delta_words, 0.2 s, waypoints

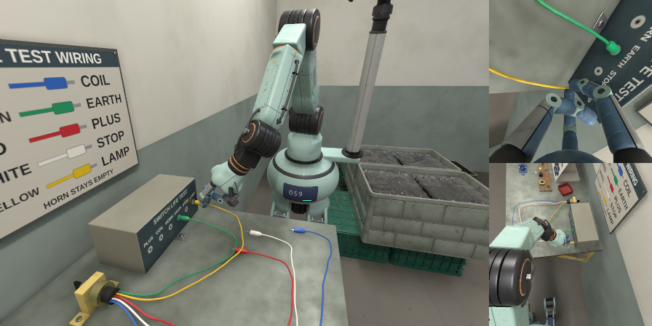R -112 356 582, -59 79 17, -76 -61 22, 13, tips 0 28 103, 8 2 146, -7 2 146. Base. Camera 1204, -1 38 93, 100 2 0

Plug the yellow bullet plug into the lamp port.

R left 1 open 7t500500499i479497488m519495488 B500500500
